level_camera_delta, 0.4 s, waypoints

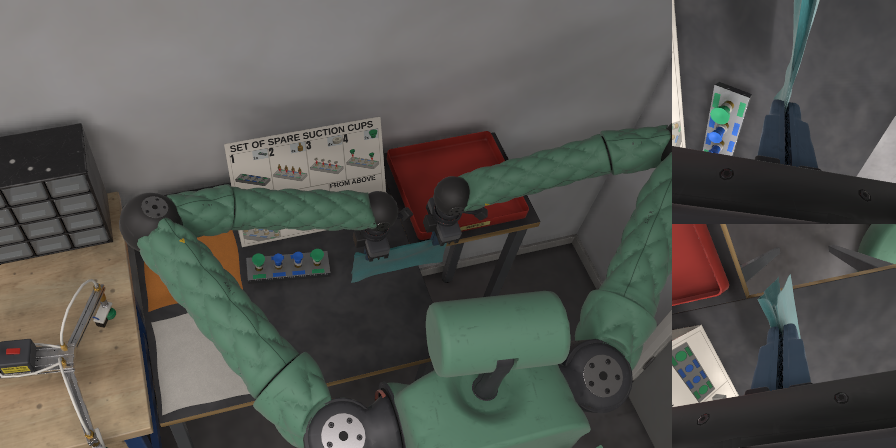R 308 1563 1033, -3 100 9, 26 9 -96, 2. L 139 1562 985, -2 100 9, 25 9 -96, 2. Base. Camera 2602, 3 82 57, 100 -4 0

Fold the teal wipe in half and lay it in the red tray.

R574501548501500500499 L574500549501500500501 B500500500
